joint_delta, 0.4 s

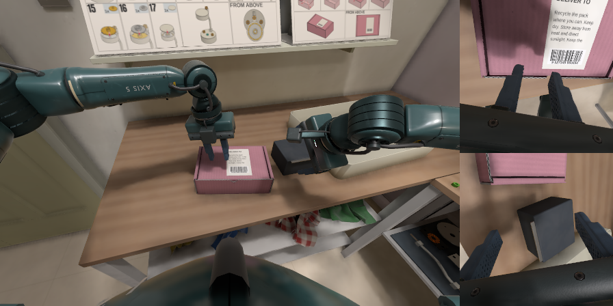R joints 105 61 -102 133 -115 67 -27, 443 -180 161, 55 16 -82, 79 22 58, 90. L joints 99 24 -96 94 -77 80 62, 457 30 138, -3 -15 -99, -11 -98 15, 32. Torso joints 295. Base. Head 0 43. Camera 112 0 468, 73 0 -68, 0 -100 0

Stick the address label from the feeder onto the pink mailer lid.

L514649524559507543295534 B500500500
